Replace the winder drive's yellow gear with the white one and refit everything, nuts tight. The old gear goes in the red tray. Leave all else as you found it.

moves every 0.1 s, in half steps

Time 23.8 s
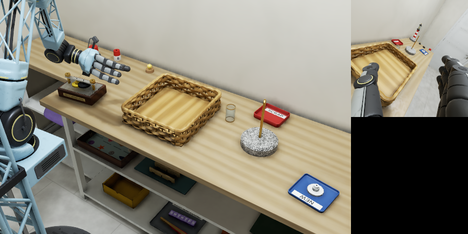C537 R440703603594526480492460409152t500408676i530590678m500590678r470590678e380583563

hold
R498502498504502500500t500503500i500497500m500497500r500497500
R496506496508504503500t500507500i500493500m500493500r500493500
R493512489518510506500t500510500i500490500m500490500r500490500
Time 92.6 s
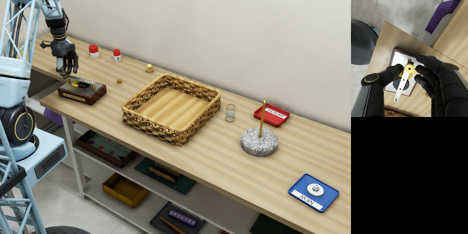C537 R363740668500600500526500596030t500472676i530525678m500526678r470525678e377595582

R500500498500604500500
R500500500500602500500
R500500500500602500500
R500500500500604500500e462498501
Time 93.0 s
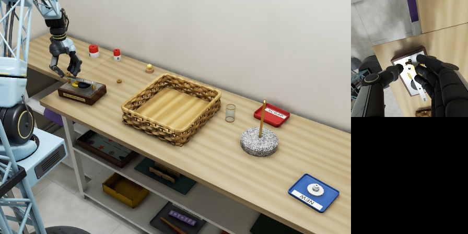C537 R363740668499600500584500555030t500472676i530525678m500526678r470525678e367594582

R500502498500604500500
R502502498500604500500
R498500500500604500500
R498500500500604500500
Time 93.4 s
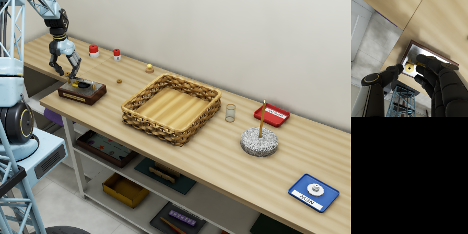C537 R363740668499600500600501494030t500472676i530525678m500526678r470525678e359593582

R500500500498602500500
R502500500498602500500
R500500500500604500500
R500502498500604500500
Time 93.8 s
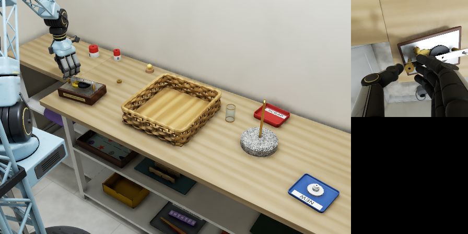C537 R363740668499600500564501423030t500472676i530525678m500526678r470525678e350594583

R500500498500602500500m500498499r500499500
R500500500500586500500t500504500i500496500m500494499r500496500e468506503
R500500500500566500500
R502500500500536500500t500504500r500496500
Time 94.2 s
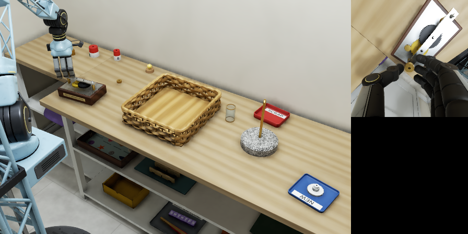C537 R363740668499600500513501401026t500474675i530524678m500523678r470523678e343595583

R500500500500514500500t500504500i500496500m500496500r500496500
Rt500499500i500496500m500501500r500496500
Rr500496500
Rt500502499i500501500m500499500r500501500
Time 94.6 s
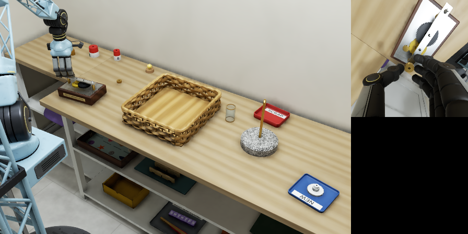C537 R363740668499600501502501400024t500475676i530518678m500522678r470518678e342595583

R500502500500482498500t500506499i500501500m500497500r500500499
R500500500500444498500t500508498i500500499m500496499r500500499
R502500500500412500500
R502500498500398500500i500498500m500495499r500499500
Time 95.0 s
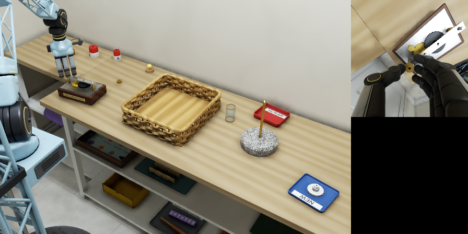C537 R363740668500600501534500406020t500478675i530518677m500522678r470518677e346594583

R502500498500396500500t500504499i500499500r500499500
R498500498500396500500m500496499
R500502498500396500500t500505499m500496499r500499500
R500502498500396500500i500499500
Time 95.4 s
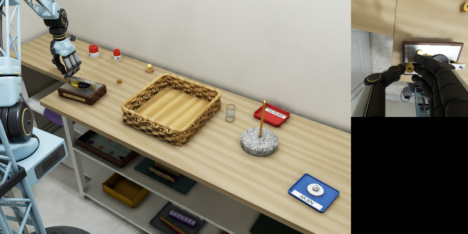C537 R363740668500600501592500461019t500478675i530518677m500521678r470517677e354593582

R500500498500396500500
R500500498500396500500m500495498r500499500e550500500
R500502498500396500500
R502502498500396500500m500494498
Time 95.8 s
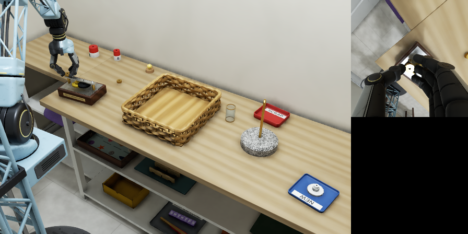C537 R363740668500600501597500523019t500479675i530517677m500521678r470517677e364593582

R500502498500398500500
R500502500500398500500
R502502500500396500500
R502500500500396500500
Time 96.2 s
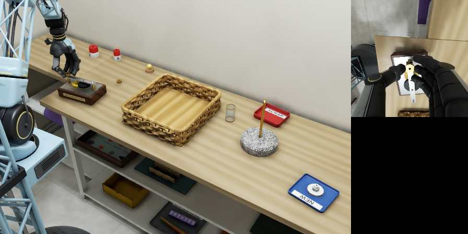C537 R363740668500600500550500587019t500479675i530517677m500521678r470516677e372594582

R502500500500396500500
R500502500500396500500e552512501
R500502500500396500500
R502502500500398500500
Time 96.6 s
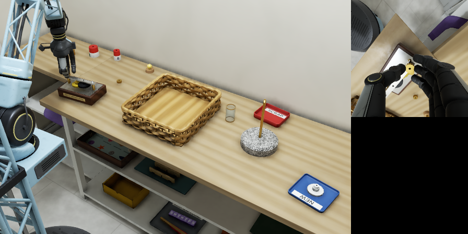C537 R363740668500600500489500599019t500479676i530517677m500521678r470516677e382596582

R500502502500398500500
R500502502500396500500
R500500502500396500500
R500502500500396500500
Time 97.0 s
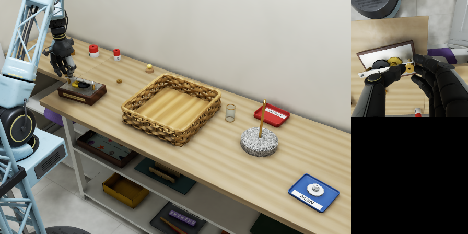C537 R363740668500600500426500567019t500478676i530517677m500521678r470516677e391599582

R500502500500396500500
R500502500500396500500e556526501
R500502500500398500500
R500502502500398500500
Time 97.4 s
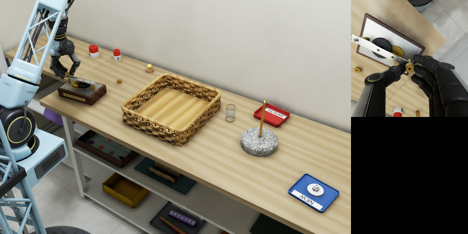C537 R363740668500600500400500501019t500478676i530517677m500521678r470516677e401603582

R498502500500396500500
R498502500500398500500
R498502500500400500500
R498502500500400500500e552536505
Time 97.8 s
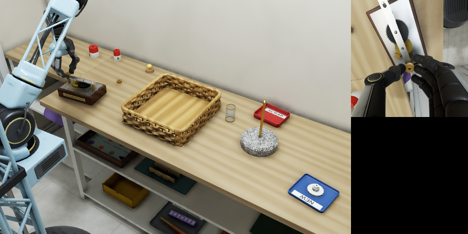C537 R363740668500600500430500429019t500478676i530517677m500521678r470516677e410609583

R498502500500400500500
R498502500500402500500
R498502500500402500500
R500502498500402500500
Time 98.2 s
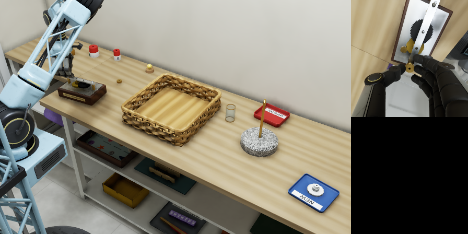C537 R363740668500600500483500402019t500478676i530517677m500521678r470516677e420616584

R500502498500402500500e544544504
R498502498500404500500
R500502500500418500500t500503499m500497499
R500502500500442500500t500501500m500500501
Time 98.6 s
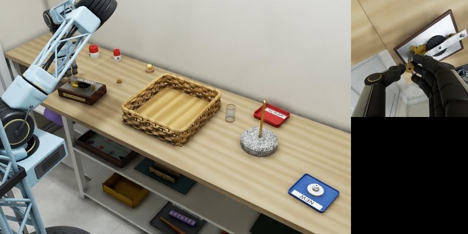C537 R363740668500600500546500411019t500478676i530517677m500521678r470516677e427624584

R500502498500468500500t500499500i500501500m500501500r500501500
R500502498
Rt500498500i500502500m500501499r500502500
Ri500502500m500502500r500502500
Rt500495500i500505500m500504500r500505500
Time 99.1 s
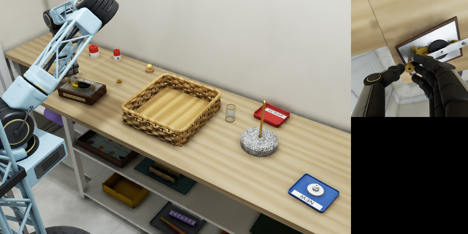C537 R363740668500600500558500418023t500476676i530518677m500523678r470517677e429626584

R500500500
Rm500502500
Rt500499500i500503501r500504501
R500500500500522500500i500503501
